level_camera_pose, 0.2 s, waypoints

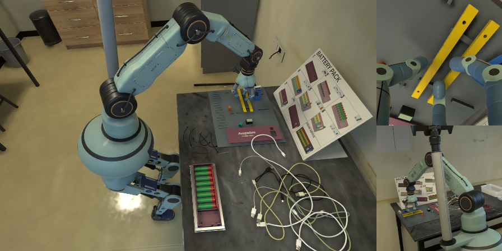R 241 833 874, 0 100 -1, 100 0 6, 32, tips 0 -25 147, 20 12 146, -21 12 147. Base. Camera 880, -4 77 64, 100 5 0
R560708468500600499600500506032t500500500i500500500m500500500 B500500500

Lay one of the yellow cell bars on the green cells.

R561709468500600500600500506033
